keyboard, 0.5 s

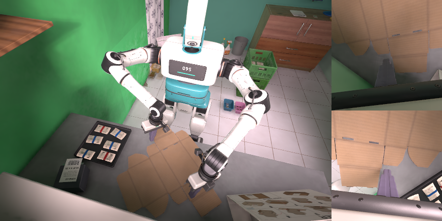R -68 839 516, -16 99 -1, -86 -14 -49, 0. L 129 794 207, -20 96 -17, 86 26 44, 0. Base. Camera 878, 1 75 66, 100 -2 0

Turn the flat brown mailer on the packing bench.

L> a6 f41 s12 k2 q2 j4
